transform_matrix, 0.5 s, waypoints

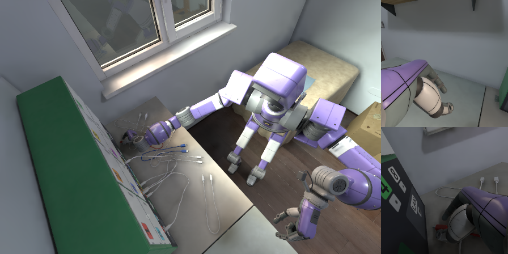R 564 -694 24, 50 -58 -64, -76 -65 -1, 12, tips 14 28 125, 15 66 125, 6 43 74, -10 40 66. L 540 202 302, 43 -43 -79, -85 -50 -19, 13, tips 15 -27 124, 15 -67 125, 6 -44 74, -10 -40 66. Base. Camera 717 36 1006, -40 -37 -84, -59 81 -7
right matrix: 0.414 -0.761 0.500 0.564 -0.492 -0.649 -0.580 -0.694 0.766 -0.006 -0.643 0.024; gripper: 0.012; thumb: 0.014 0.028 0.125; index: 0.015 0.066 0.125; middle: 0.006 0.043 0.074; ring: -0.010 0.040 0.066
left matrix: 0.314 -0.846 0.430 0.540 -0.750 -0.499 -0.435 0.202 0.582 -0.186 -0.791 0.302; gripper: 0.013; thumb: 0.015 -0.027 0.124; index: 0.015 -0.067 0.125; middle: 0.006 -0.044 0.074; ring: -0.010 -0.040 0.066
base: 0.000 0.000 0.000

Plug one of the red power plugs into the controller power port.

right matrix: 0.414 -0.761 0.499 0.566 -0.492 -0.649 -0.581 -0.694 0.766 -0.005 -0.643 0.014; thumb: 0.014 0.027 0.125; index: 0.016 0.066 0.125
left matrix: 0.314 -0.847 0.430 0.540 -0.750 -0.499 -0.435 0.202 0.583 -0.186 -0.791 0.302; thumb: 0.016 -0.026 0.124; index: 0.015 -0.066 0.125; ring: -0.010 -0.040 0.067
